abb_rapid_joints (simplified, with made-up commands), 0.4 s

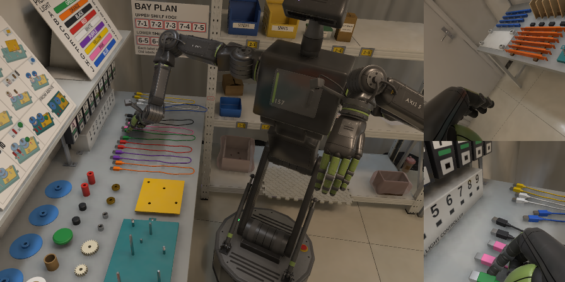R joints 77 96 -123 107 -141 85 15, 194 -655 27, 27 -50 -82, -87 -49 1, 0, tips 17 35 124, 16 58 125, 6 44 71, -10 40 63, -21 39 57. L joints 103 48 -70 115 76 -98 63, 461 176 372, 0 0 -100, -100 0 0, 96, tips 15 12 123, 21 -106 124, 4 -106 125, -13 -107 122, -28 -104 102. Torso joints 455. Base. Camera 1126 185 889, -73 -34 -60, -46 88 6
T_ROB_R: MoveAbsJ [77.0,96.3,-123.0,107.4,-140.5,84.5,15.4], v10, fine, tool0;
T_ROB_R: g_MoveTo 0.5;
T_ROB_R: Set_thumb [16.9,35.4,124.4];
T_ROB_R: Set_index [16.4,58.0,125.1];
T_ROB_R: Set_middle [6.3,43.7,70.9];
T_ROB_R: Set_ring [-9.5,39.9,63.2];
T_ROB_R: Set_little [-20.9,39.4,56.8];
T_ROB_L: MoveAbsJ [103.0,48.4,-70.2,115.2,76.3,-97.8,63.2], v10, fine, tool0;
T_ROB_L: g_MoveTo 96.0;
T_ROB_L: Set_thumb [15.1,12.0,123.1];
T_ROB_L: Set_index [21.1,-105.6,124.2];
T_ROB_L: Set_middle [4.0,-106.2,125.3];
T_ROB_L: Set_ring [-12.5,-106.9,121.5];
T_ROB_L: Set_little [-28.1,-104.4,102.2];
Set_torso [455.2];
Set_base [0.0,0.0,0.0];

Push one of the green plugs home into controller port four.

T_ROB_R: MoveAbsJ [78.6,99.3,-115.6,98.8,-136.8,82.9,2.5], v200, fine, tool0;
T_ROB_R: g_MoveTo 0.0;
T_ROB_R: Set_thumb [16.9,51.0,118.9];
T_ROB_R: Set_index [18.2,43.0,119.4];
T_ROB_R: Set_middle [6.3,43.8,65.9];
T_ROB_R: Set_ring [-9.5,40.0,59.1];
T_ROB_R: Set_little [-20.8,39.9,53.8];
T_ROB_L: MoveAbsJ [102.9,48.3,-70.3,115.1,76.3,-97.8,63.2], v10, fine, tool0;
